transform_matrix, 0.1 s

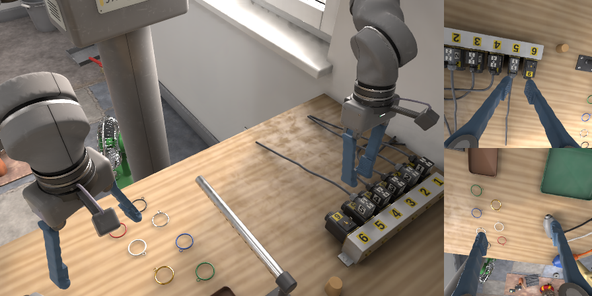R 539 -330 176, 0 0 -100, 24 -97 0, 124. L 688 131 140, 17 -8 -98, -8 -99 6, 28. Camera 884 -364 665, -56 45 -70, 63 78 0
right matrix: 0.970 0.242 0.000 0.539 0.242 -0.970 0.001 -0.330 0.001 -0.001 -1.000 0.176; gripper: 0.124
left matrix: 0.981 -0.084 0.174 0.688 -0.071 -0.995 -0.076 0.131 0.179 0.062 -0.982 0.140; gripper: 0.028

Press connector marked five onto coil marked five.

right matrix: 0.970 0.241 0.000 0.539 0.241 -0.970 0.000 -0.330 0.000 0.000 -1.000 0.176
left matrix: 0.983 -0.082 0.161 0.676 -0.071 -0.995 -0.077 0.129 0.167 0.064 -0.984 0.148; gripper: 0.064
